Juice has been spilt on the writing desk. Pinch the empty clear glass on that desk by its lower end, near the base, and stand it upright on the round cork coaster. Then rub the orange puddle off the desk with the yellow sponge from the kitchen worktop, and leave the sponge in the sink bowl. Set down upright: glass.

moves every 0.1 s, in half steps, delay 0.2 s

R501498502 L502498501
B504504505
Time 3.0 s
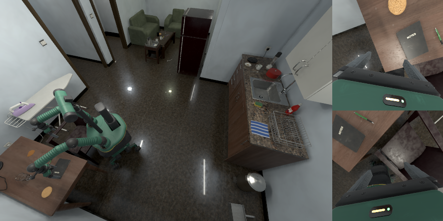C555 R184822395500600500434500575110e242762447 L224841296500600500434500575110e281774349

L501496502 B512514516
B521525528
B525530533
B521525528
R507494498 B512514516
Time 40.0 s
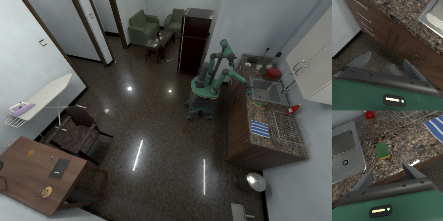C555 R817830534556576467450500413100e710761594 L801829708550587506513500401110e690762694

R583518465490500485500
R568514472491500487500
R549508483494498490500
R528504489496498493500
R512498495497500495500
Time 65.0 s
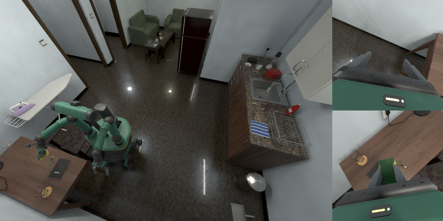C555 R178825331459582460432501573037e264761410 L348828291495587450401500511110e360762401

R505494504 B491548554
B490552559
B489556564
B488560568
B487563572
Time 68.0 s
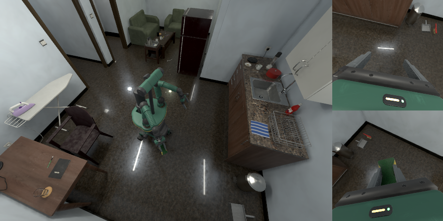C555 R496825346528582450413500451037e441761448 L576829502547587483466500406110e471762540

B510506504
B513509505
B516511507
B519513509
B522515510
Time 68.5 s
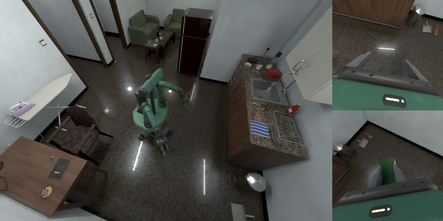C555 R503825346529582451413501450037e446761449 L581828503547587484467500406110e475762541

B524517511
B527518513
B531520514
B534523515
B536525516
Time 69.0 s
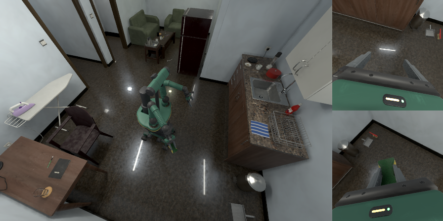C555 R526825351531582452416501446037e463761451 L596828511548587486471500404110e488762544

B539527518
B541528519
B543530520
B546531521
B548533522
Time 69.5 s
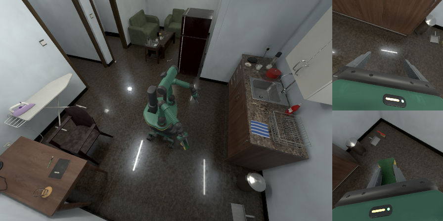C555 R561825360534582454420501441037e491761455 L621828524549587489478500402110e510762550

B550534523
B551536524
B553537524
B555538525
B556539526
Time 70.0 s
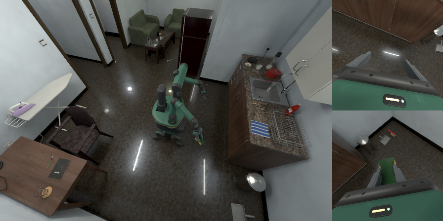C555 R606825375538582457425501434037e527761464 L651828544549587493487500401110e537762559

B557540526
B558541527
B559541528
B560542528
B561542528
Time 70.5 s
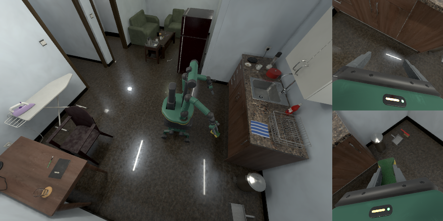C555 R656825397542582462432501427037e568761477 L683828570550587498497500400110e568762574

B561542528
B561543528
B561543528
B561543528
B561542528
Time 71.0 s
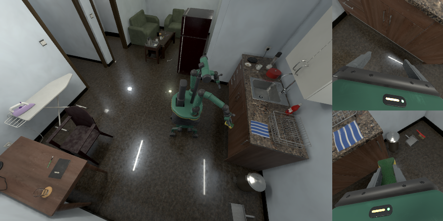C555 R706826427546582466441501420037e610761497 L714828602550587504508500400110e600762593

B561542528
B560542528
B559541527
B558540526
B557540526
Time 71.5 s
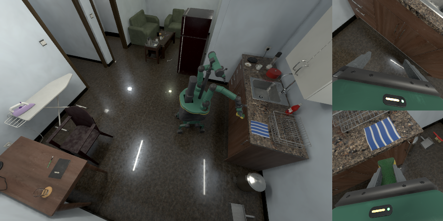C555 R753826461550582472450501414037e649761521 L742829636549587509518500402110e629762615

B556539526
B554538525
B552537524
B551535524
B550534523
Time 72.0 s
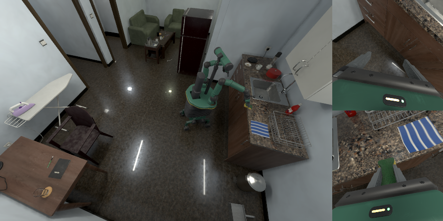C555 R792825498552582477458501409037e684761546 L764829671548587514528500404110e654762638

B547532522
B545531521
B543529520
B541528518
B538526517
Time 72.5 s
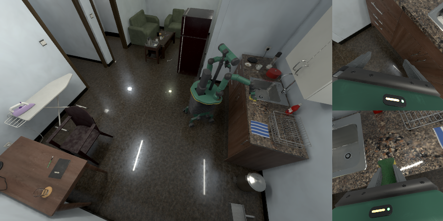C555 R822825531554582481466501406037e711761571 L780829701547587518536500407110e674762660

B535524516
B532522515
B530521514
B527519512
B524516511
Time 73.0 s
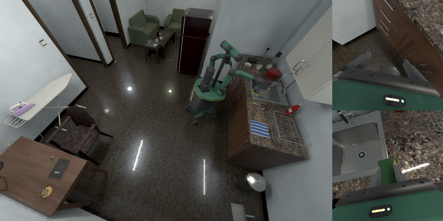C555 R843825558555582485472501404037e730761592 L790829725545587521542500409110e687762678

B521514510
B518512508
B515510507
B512508505
B509506504
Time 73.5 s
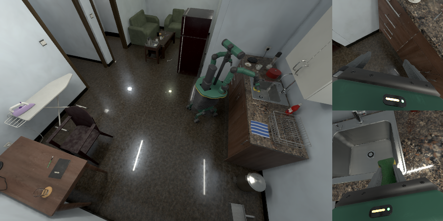C555 R855825575556582487476500403037e741761605 L796829740544587522545500411110e695762689

B505503502
hold
hold
R507502496
R521508498
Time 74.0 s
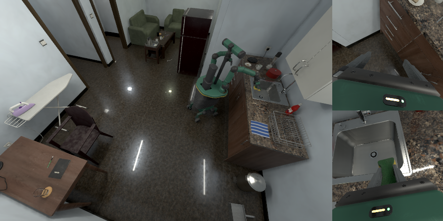C555 R858825580556582487477500403037e745761609 L797829744544587523546500411110e697762693

R542518497
R559528496499500498500
R574538494
R585542493499500496500
R593544493
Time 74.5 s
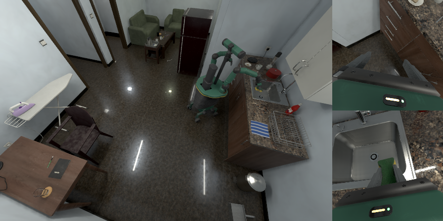C555 R868830579556582487477500403037e753761605 L797829744544587523546500411110e697762693

R595544496499500496500
R593544495
R591544495497498495500
R591544495
R591546493499500496500
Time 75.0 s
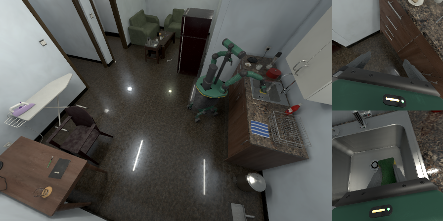C555 R893843578557581487477500403037e776768595 L797829744544587523546500411110e697762693

R585556493499500496500
R575566492
R560578494499500496500
R545586494
R533592495
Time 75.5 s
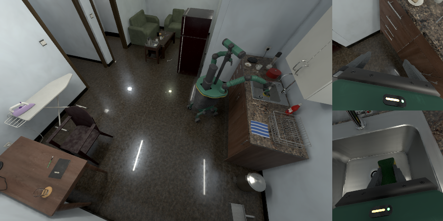C555 R915859576559580487478500403037e798784591 L797829744544587523546500411110e697762693

R524592496
R516582496499500498500
R509566496
R505548497
R502534501
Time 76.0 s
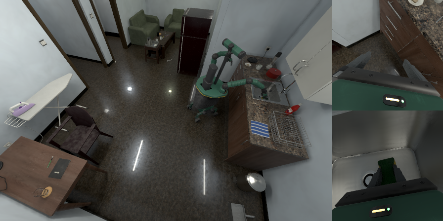C555 R923884575560579486477500403037e810798591 L797829743544587523546500411110e697762693

R500524500
R498518499
R498508501
R498502501
hold
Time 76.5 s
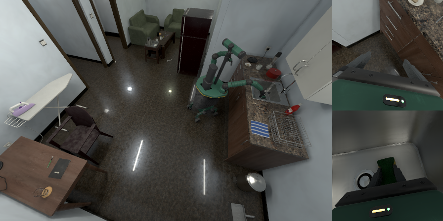C555 R924892574560579486477500403037e813804591 L797828744544587523546500411110e697762693

hold
R498498501500500500540
R498498501500500500540
R498496501500500500540
R498496499500500500530
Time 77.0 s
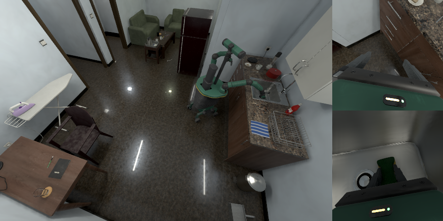C555 R924892575560579486477500403048e813804591 L797829744544587523546500411110e697762693

hold
hold
R498494501
R497484503
R493470502
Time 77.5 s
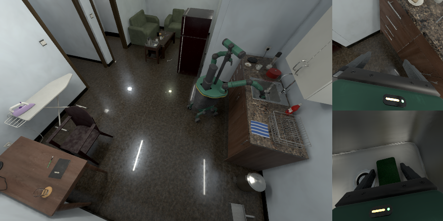C555 R924893574560579486477500403085e813804591 L797828744544587523546500411110e697762693

R489446503
R486422504
R481402507e468452497
R477392508499500502500e464450496
R471388508
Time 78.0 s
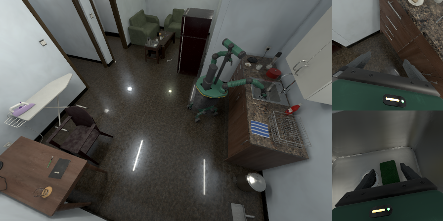C555 R922880575560578486477500403085e809798591 L797829743544587523546500411110e697762693

R462392510
R448402514
R432410518
R419422521
R410430522
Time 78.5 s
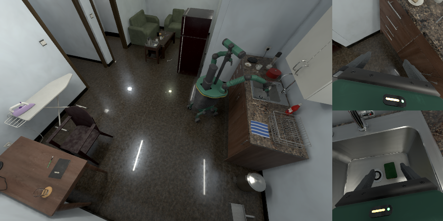C555 R912854578560579486477500403085e797782592 L797829744544587523546500411110e697762693

R408436524
R408438524
R415444522
R426452519
R448466514
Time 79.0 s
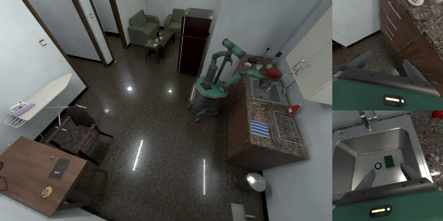C555 R889836583560578486477500403085e774767598 L797829744544587523546500411110e697762693

R469478508
R485490502
R494494500
hold
hold
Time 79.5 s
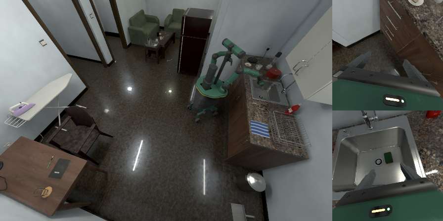C555 R879830586560579486477500403085e762763602 L797829744544587523546500411110e697762693

hold
hold
hold
R498496501
hold
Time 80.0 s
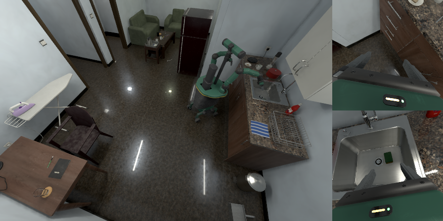C555 R879830585560579486477500403085e762763602 L797829744544587523546500411110e697762693

hold
hold
hold
hold
hold
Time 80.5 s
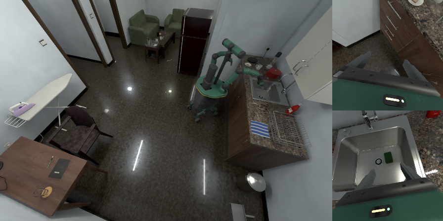C555 R879830586560579486477500403085e762763602 L797829744544587523546500411110e697762693

hold
hold
hold
hold
hold
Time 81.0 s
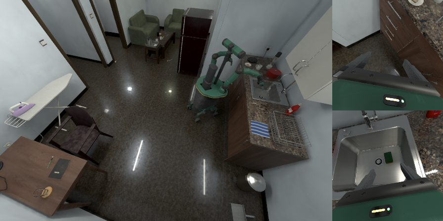C555 R879830586560579486477500403085e762763602 L797829744544587523546500411110e697762693

hold
hold
hold
hold
hold
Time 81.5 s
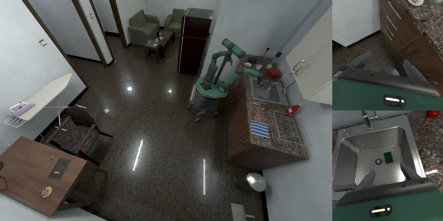C555 R879830586560579486477500403085e762763602 L797829744544587523546500411110e697762693

done
